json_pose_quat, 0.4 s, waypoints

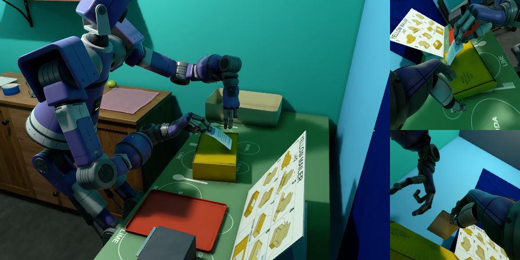R 459 44 918, 94 7 -34, 34 3 94, 0, tips 15 43 124, 23 54 125, 6 54 125, -10 43 56. L 509 187 897, -5 17 -98, -27 95 18, 71, tips 15 -4 125, 24 -90 125, 7 -90 125, -10 -40 66. Base. Camera 679 -955 1461, -23 85 -47, 97 25 -2
{"right": {"position": [0.459, 0.044, 0.918], "rotation": [0.391, 0.556, 0.602, 0.419], "gripper": 0.000, "thumb": [0.015, 0.043, 0.124], "index": [0.023, 0.054, 0.125], "middle": [0.006, 0.054, 0.125], "ring": [-0.010, 0.043, 0.056]}, "left": {"position": [0.509, 0.187, 0.897], "rotation": [0.014, 0.136, -0.987, -0.087], "gripper": 0.071, "thumb": [0.015, -0.004, 0.125], "index": [0.024, -0.090, 0.125], "middle": [0.007, -0.090, 0.125], "ring": [-0.010, -0.040, 0.066]}, "base": [0.000, 0.000, 0.000]}

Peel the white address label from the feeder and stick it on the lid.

{"right": {"position": [0.455, 0.043, 0.896], "thumb": [0.016, 0.055, 0.119], "index": [0.022, 0.047, 0.122], "middle": [0.006, 0.047, 0.121], "ring": [-0.010, 0.044, 0.056]}, "left": {"position": [0.511, 0.165, 0.896], "gripper": 0.070}}
